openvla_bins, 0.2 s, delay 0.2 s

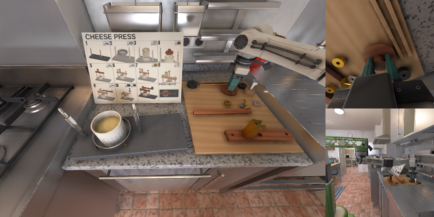R 349 -115 601, 0 67 74, 33 -70 63, 29. Base. Head -14 48. Camera 414, 0 -67 -74

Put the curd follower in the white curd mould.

126 122 119 128 128 128 47 128 128 128 128 128
